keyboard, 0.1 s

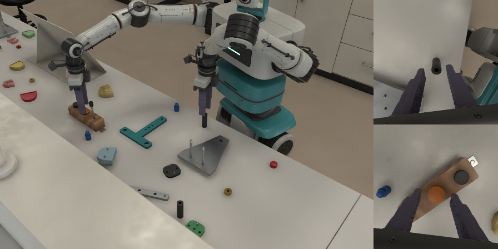R -410 892 1230, 0 100 0, -7 0 100, 56. L 80 876 1195, 0 100 0, 44 0 90, 41. Base. Camera 966, 1 62 78, 100 -1 0

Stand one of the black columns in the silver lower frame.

R> f6 L> f11 w1
